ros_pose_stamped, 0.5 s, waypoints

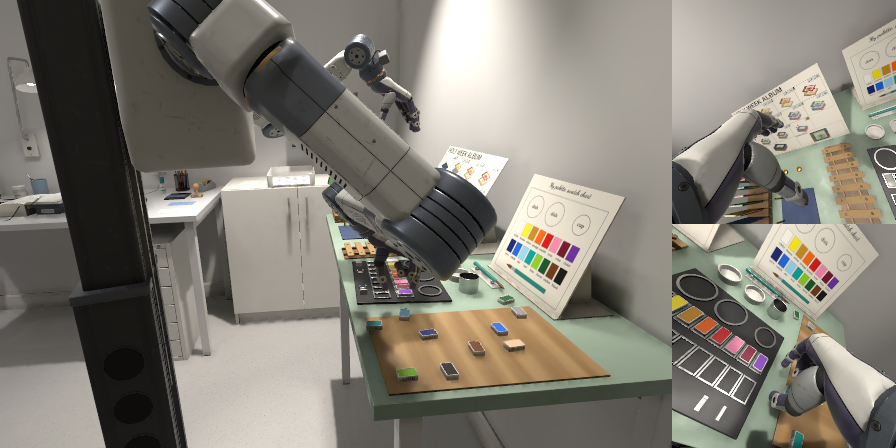R 400 -68 52, 0 0 -100, 95 -30 0, 25, tips 15 19 124, 15 75 126, 6 43 74, -10 41 66, -22 39 60. L 569 258 349, 0 0 -100, -100 0 0, 96, tips 15 12 123, 21 -106 124, 4 -106 125, -13 -107 122, -28 -104 102. Base. Camera 36 -726 398, 32 91 -28, 94 -34 -3
right_pose: {position: {x: 0.3997, y: -0.0684, z: 0.0524}, orientation: {x: 0.807, y: 0.591, z: 0.000, w: 0.001}}
right_gripper: {position: 0.0252}
right_thumb: {thumb_x: 0.0146, thumb_y: 0.0191, thumb_z: 0.1242}
right_index: {index_x: 0.0151, index_y: 0.0752, index_z: 0.1257}
right_middle: {middle_x: 0.0060, middle_y: 0.0433, middle_z: 0.0742}
right_ring: {ring_x: -0.0101, ring_y: 0.0405, ring_z: 0.0661}
right_little: {little_x: -0.0217, little_y: 0.0389, little_z: 0.0600}
left_pose: {position: {x: 0.5689, y: 0.2585, z: 0.3486}, orientation: {x: 0.707, y: -0.707, z: 0.001, w: 0.000}}
left_gripper: {position: 0.0960}
left_thumb: {thumb_x: 0.0150, thumb_y: 0.0120, thumb_z: 0.1231}
left_index: {index_x: 0.0211, index_y: -0.1056, index_z: 0.1242}
left_middle: {middle_x: 0.0040, middle_y: -0.1062, middle_z: 0.1253}
left_ring: {ring_x: -0.0126, ring_y: -0.1069, ring_z: 0.1215}
left_little: {little_x: -0.0282, little_y: -0.1044, little_z: 0.1022}
base: {forward: 0.0000, left: 0.0000, turn_left: 0.000}

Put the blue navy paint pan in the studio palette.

right_pose: {position: {x: 0.3915, y: -0.1745, z: 0.0483}, orientation: {x: 0.770, y: 0.638, z: -0.002, w: 0.000}}
right_gripper: {position: 0.0247}
right_thumb: {thumb_x: 0.0147, thumb_y: 0.0190, thumb_z: 0.1242}
right_index: {index_x: 0.0151, index_y: 0.0753, index_z: 0.1258}
right_middle: {middle_x: 0.0059, middle_y: 0.0435, middle_z: 0.0738}
right_ring: {ring_x: -0.0102, ring_y: 0.0406, ring_z: 0.0662}
right_little: {little_x: -0.0215, little_y: 0.0389, little_z: 0.0600}
left_pose: {position: {x: 0.5699, y: 0.2578, z: 0.3482}, orientation: {x: 0.707, y: -0.707, z: 0.000, w: 0.000}}
base: {forward: -0.0007, left: 0.0002, turn_left: 0.000}
